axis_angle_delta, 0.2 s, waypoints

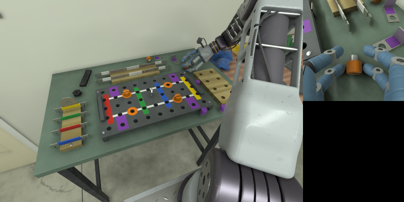R 889 -258 6, 28 71 -64, 92 -38 -2, 32, tips 18 -23 147, 18 24 147, -18 25 146, -18 -24 146. Camera 300 163 461, 64 -23 -73, -34 -94 0

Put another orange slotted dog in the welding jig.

position: 0.0 0.0 0.0; gripper: 2.6; thumb: 0.0 0.3 0.0; index: 0.0 -0.6 -0.1; middle: 0.0 -0.6 -0.1; ring: 0.0 0.6 -0.1
